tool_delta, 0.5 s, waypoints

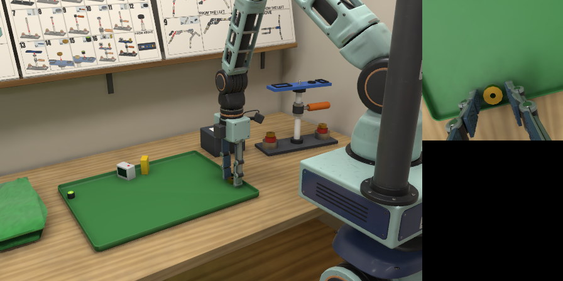R 48 538 1095, 0 100 0, -53 0 85, 43. Base. Camera 568, -1 36 93, 100 2 0

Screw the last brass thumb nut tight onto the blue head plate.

R500500500500500502481 B500500500
